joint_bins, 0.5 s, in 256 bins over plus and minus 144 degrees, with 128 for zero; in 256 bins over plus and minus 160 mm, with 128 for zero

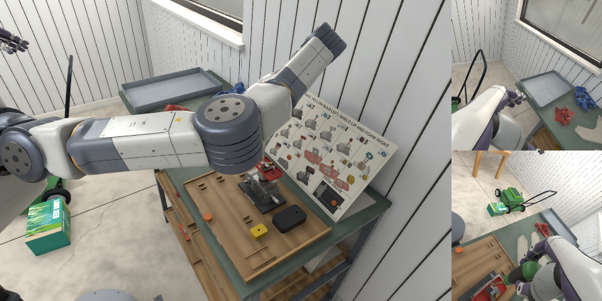R joints -19 100 25 64 134 -96 -84, 423 -593 355, 0 0 -100, 40 92 0, 25, tips 15 27 124, 23 66 126, 7 68 125, -10 40 61, -21 40 55. L joints 47 71 -15 121 80 -73 85, 519 273 437, 25 -72 -64, -91 -41 11, 96, tips 15 12 123, 21 -106 124, 4 -106 125, -13 -107 122, -28 -104 102. Torso joints 789. Camera -219 -630 739, 75 18 -63, 23 -97 0

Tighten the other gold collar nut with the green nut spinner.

134 107 148 154 84 131 189 27 128 128 128 128 128 128 128 128 128 128 129 125 127 129 126 128 128 128 128 128 128 128 255 128 128 128 128 128 128 128 128 128 128 128 128 128 128 128 129
